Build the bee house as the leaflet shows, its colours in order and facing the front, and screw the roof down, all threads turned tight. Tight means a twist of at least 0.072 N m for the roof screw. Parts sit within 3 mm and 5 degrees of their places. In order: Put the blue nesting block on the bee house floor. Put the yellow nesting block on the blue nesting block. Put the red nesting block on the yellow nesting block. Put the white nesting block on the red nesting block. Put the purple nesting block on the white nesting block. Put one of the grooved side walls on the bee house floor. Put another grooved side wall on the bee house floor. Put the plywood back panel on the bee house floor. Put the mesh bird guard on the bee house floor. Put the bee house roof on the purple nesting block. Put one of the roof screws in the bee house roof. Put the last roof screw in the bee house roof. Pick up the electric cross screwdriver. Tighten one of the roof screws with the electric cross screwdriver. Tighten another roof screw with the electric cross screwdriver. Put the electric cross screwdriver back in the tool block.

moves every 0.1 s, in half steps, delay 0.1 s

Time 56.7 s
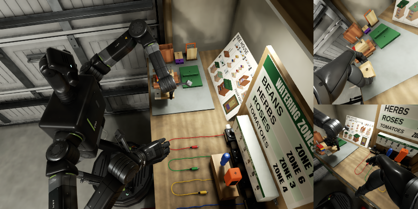C554 R481685334483586547594500534096t515488623i521606624m504606625r487607622l472604602e420674247 L503718431500600500505500400050t515486624i525421625m507421625r490459557l478459551e468644469

L499430596
L500448604502496501500e441490568
L501470612e443502567
L501488615e445516567
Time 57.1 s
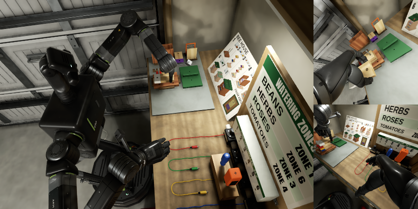C554 R481685334483586547594500534096t515488623i521606624m504606625r487607622l472604602e420674247 L503705450500600499508499400050t515486624i525421625m507421625r490458556l478458551e456640483

L501500612e447526565
L500512591501500498500e458526551
L499524563
L498524532
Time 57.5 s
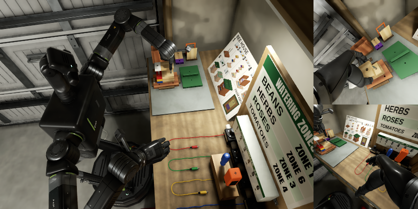C554 R481685334483587547594500534096t515488623i521606624m504606625r487607622l472604602e420674247 L503704471500600499508499400050t515486624i525421625m507421625r490458556l478458551e446644495

L500514510
hold
hold
hold
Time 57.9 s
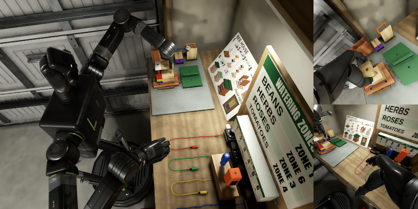C554 R481685334483587547594500534096t515488623i521606624m504606625r487607622l472604602e420674247 L503708475500600500508500400050t515486624i525421625m507421625r490458556l478458551e445647498

hold
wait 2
L500498497
hold
hold
